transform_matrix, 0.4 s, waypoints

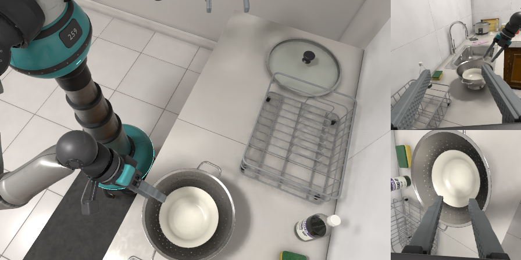R 409 -246 199, 54 7 -84, -84 -3 -54, 40. L 405 206 394, 39 -91 -13, -92 -39 -5, 80. Camera 545 -364 852, -15 43 -89, 92 39 3
right matrix: 0.057 -0.842 0.536 0.409 -0.998 -0.026 0.065 -0.246 -0.041 -0.539 -0.842 0.199; gripper: 0.040
left matrix: 0.008 -0.921 0.390 0.405 -0.137 -0.388 -0.912 0.206 0.991 -0.047 -0.129 0.394; gripper: 0.080

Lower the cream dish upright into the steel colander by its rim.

right matrix: 0.057 -0.832 0.552 0.408 -0.997 -0.023 0.068 -0.246 -0.044 -0.555 -0.831 0.204
